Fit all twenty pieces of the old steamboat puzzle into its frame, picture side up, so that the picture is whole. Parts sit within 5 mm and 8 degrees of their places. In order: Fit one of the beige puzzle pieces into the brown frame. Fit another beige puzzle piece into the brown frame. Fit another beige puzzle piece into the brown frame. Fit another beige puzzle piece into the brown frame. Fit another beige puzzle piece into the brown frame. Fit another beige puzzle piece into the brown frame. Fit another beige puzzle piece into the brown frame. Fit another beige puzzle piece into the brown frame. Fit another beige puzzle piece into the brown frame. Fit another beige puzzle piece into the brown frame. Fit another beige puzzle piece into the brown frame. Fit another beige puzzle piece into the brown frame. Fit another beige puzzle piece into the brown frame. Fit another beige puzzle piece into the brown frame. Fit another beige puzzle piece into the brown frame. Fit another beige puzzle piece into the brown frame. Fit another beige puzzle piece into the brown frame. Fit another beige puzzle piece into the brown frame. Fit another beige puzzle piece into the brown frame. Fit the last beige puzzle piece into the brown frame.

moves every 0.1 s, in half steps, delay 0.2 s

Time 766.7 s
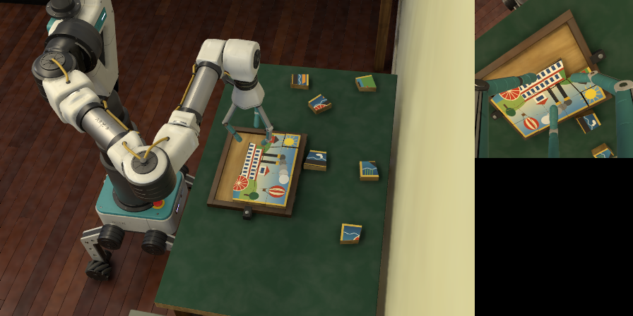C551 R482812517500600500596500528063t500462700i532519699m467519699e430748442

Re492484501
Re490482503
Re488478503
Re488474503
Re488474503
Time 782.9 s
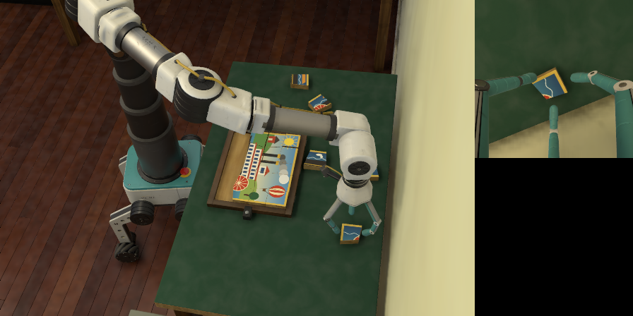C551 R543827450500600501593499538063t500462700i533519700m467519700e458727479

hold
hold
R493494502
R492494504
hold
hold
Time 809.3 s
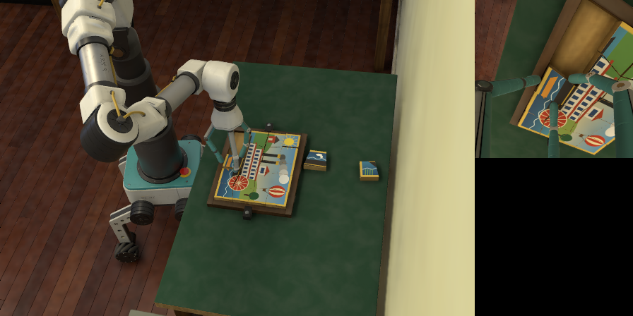C551 R466830509498599485597498475052t500468699i529517699m472516699e413726453

Rm499501500
Ri501500500
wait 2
R500482503
R503466502500502500500
R516454502501508498500
R532452502502518497500t500496500i503502500m497502500
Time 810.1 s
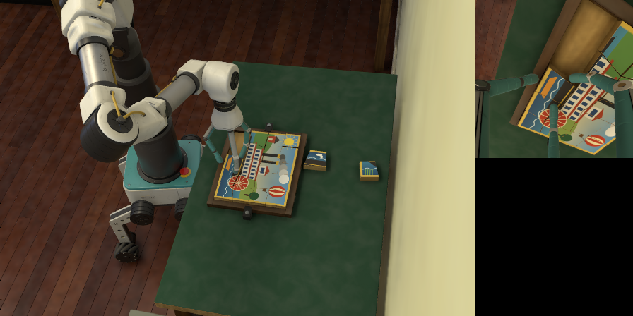C551 R466829509498599485597498475058t500465699i531518699m469517699e413726453

R560462501504532495500t500492500i507504500m493504500
R590472502505544494500e541506512
R616484505506556492500e559512519
R634490504507566491500e569522526
R643494503509570492500e572526531
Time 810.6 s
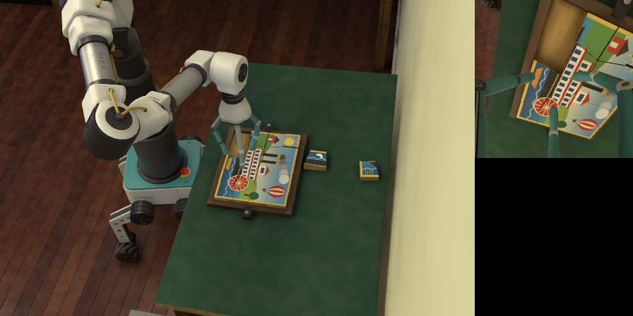C551 R474822509498599487592496461071t500458699i536521699m464521699e415725454

R646496503509572492500e574528535
R646494503509572492500
R643498503509572492500
R633504503509566495500
R614516504508558496500
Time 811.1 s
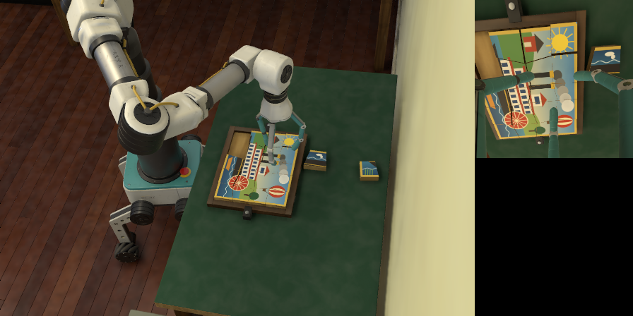C551 R502821509498600494564496423073t500457699i537521699m463521699e431730461

R587526503505544497500
R559534503504532495500
R532526502
R513516500
hold
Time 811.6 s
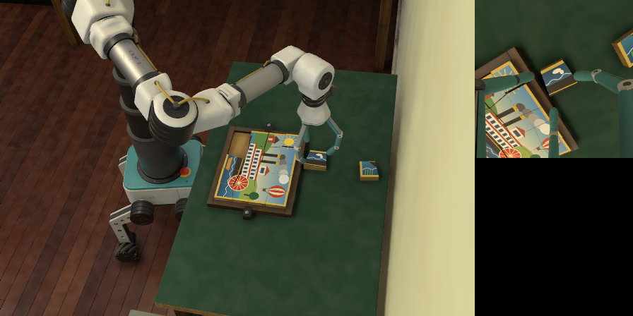C551 R524825510499600499531500405073t500457699i537521699m463521699e444736470

R499500502
R498498503500500500500
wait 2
R500510503500494500500
R499522504500490500500
R499530504500490500500
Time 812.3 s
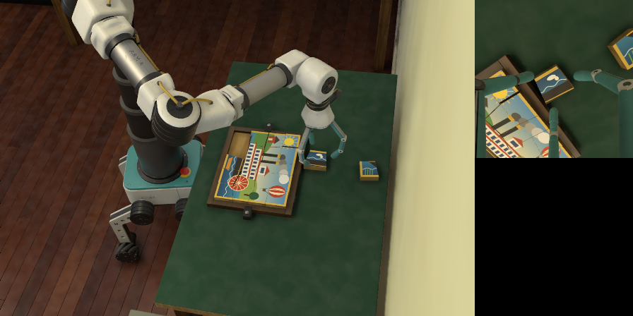C551 R526827510500600500527500404073t500457699i537521699m463521699e444737471

R498526503
R499516502
hold
hold
Rt500502500i498499500m502499500
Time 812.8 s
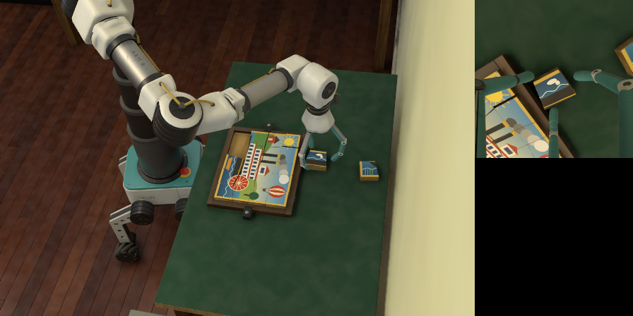C551 R526832510500600500532500405073t500457699i537521699m463521699e445739472

Rt500508500i493496500m507496500
R498498503t500512500i490494500m510494500
Rt500511500i490494500m510494500
Rt500498500i490494500m499500500
R497500500t500503499i498499499m505495498
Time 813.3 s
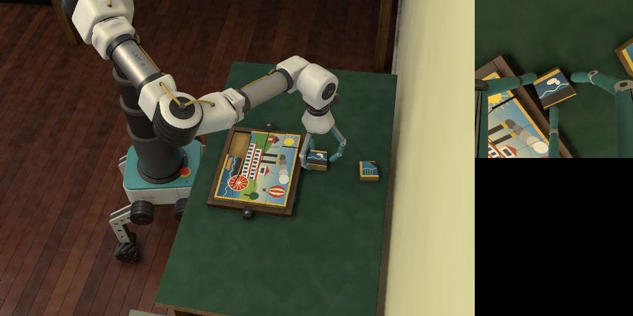C551 R527832510500600500532500405061t500463699i531518699m467520700e445739472

Rt500506499i497499499m508493498
Ri499500499
Ri498500499
R499498502m507494499
Ri497499499
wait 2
R499488502
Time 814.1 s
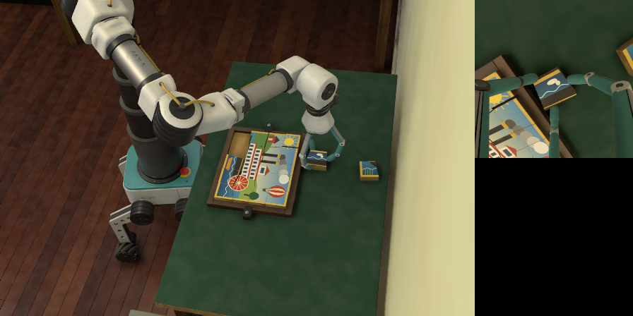C551 R526833510500600500532500405057t500464699i527515699m468520699e445739472

R499474502
R496458502500498500500
R492446504500496500500m506492499e496474486
R481446505500486500500
R464454510500474500500
R438466517500454500500
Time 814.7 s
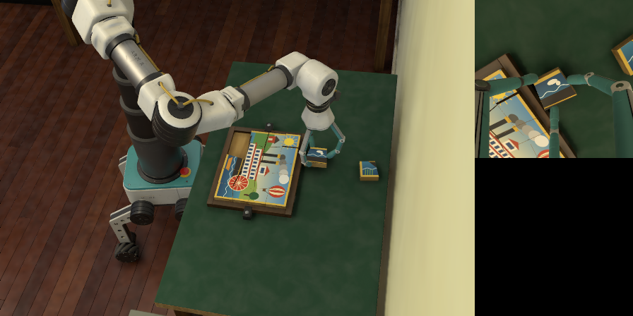C551 R526828510500600500533500406057t500464699i527515699m467520700e444738471

R411478522500432500500
R386488528499412502500i499499500m507493498
R368494531499400502500
R360496535499392502500
R357496535502390501500
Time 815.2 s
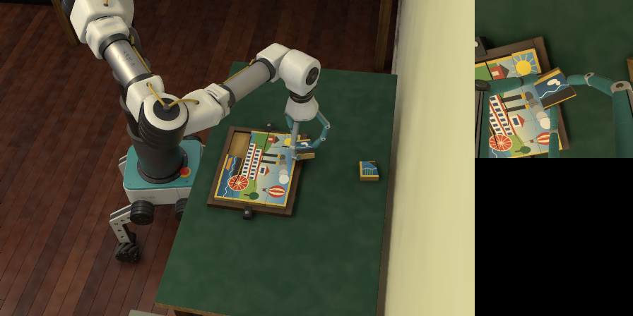C551 R514822513501600500562499422057t500464699i526515699m467519700e437733465

R355496536500388503500e429466461
R356500534500390503500e432466467
R369502534499400502500
R385508529500412503500
R413512523502432501500
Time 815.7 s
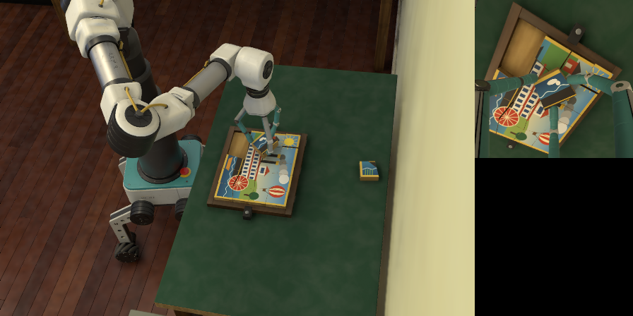C551 R486821519501600500599499485057t500464699i527515699m467519699e423727457

R439516516502452501500
R464512510
R482506506499488502500
hold
hold
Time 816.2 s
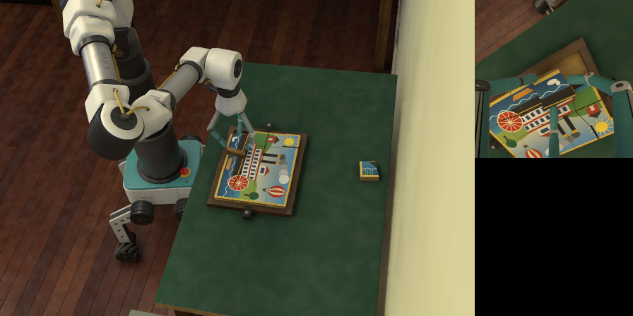C551 R469824523500600500595500531057t500464699i527515699m467519699e416725454

R499498502500500500500
hold
hold
R497508500
R497518498500498497500
